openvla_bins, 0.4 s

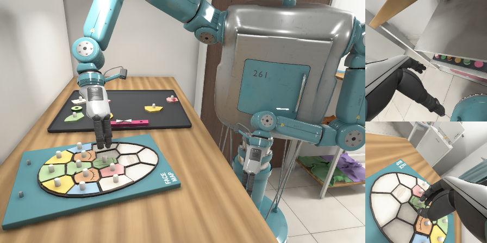R -201 48 608, -6 91 42, 33 41 -85, 17, tips 15 31 124, 24 63 126, 6 63 125. L 221 214 828, -1 84 54, 31 -51 80, 96, tips 15 12 123, 21 -106 124, 4 -106 125. Base. Camera 1181, 6 -91 -42

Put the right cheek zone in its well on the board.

105 94 192 129 103 117 46 128 128 128 128 128 128 128 128 128 128 128 128 128 128 128 255 128 128 128 128 128 128 128 128 128 128 128 128
